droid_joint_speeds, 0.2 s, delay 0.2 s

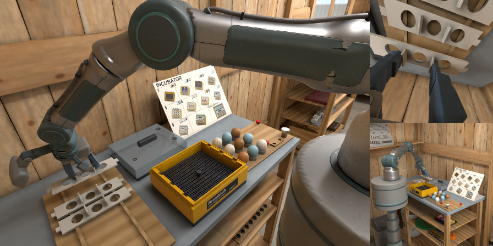R joints -54 74 57 -26 33 57, 543 612 934, 38 12 -92, -30 96 0, 63. Torso joints 375. Base. Camera -115 449 1420, 82 -30 -49, -37 -93 -5

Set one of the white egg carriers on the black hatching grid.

[0.14, -0.46, 0.98, -0.58, -0.48, 0.51, 0.38, 0.000, 0.000, 0.000, 0.00]
